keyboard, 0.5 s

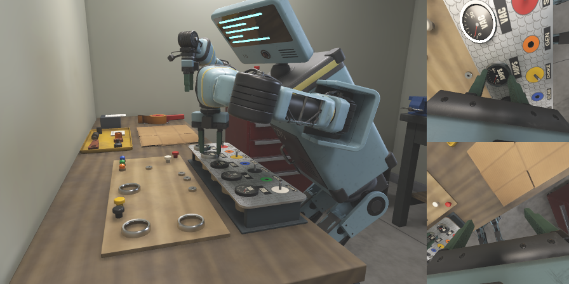R -109 75 1337, 0 100 0, 7 0 100, 110. L -10 246 913, -1 100 0, 97 1 -25, 45. Base. Camera 1152, 0 24 97, 100 0 0

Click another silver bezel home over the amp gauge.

L> a4 r23 s4
